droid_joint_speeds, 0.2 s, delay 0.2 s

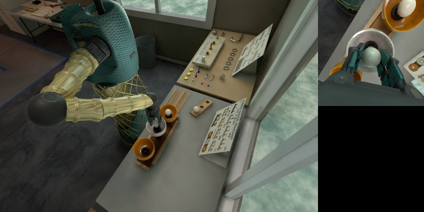R joints 125 57 26 135 -102 -54 -37, 490 -299 237, 1 0 -100, 95 32 1, 44. Torso joints 826. Base. Camera 828 -752 1144, -33 51 -80, 90 43 -10

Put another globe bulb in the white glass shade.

[-0.05, 0.01, 0.01, -0.03, -0.02, 0.02, 0.29, 0.66, 0.000, 0.000, 0.000, 0.00]
